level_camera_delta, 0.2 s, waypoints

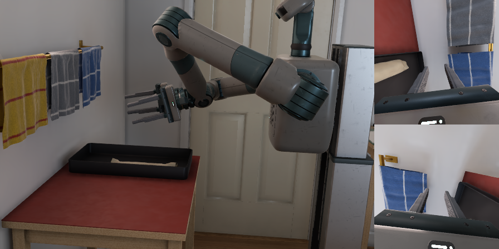R -222 316 1666, -98 18 2, 18 98 -1, 52. L -186 317 1502, -96 28 0, -28 -96 0, 52. Base. Camera 539, 1 23 97, 100 -3 0

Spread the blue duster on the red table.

R492490504501504517500 L475488509500508521500 B500500500
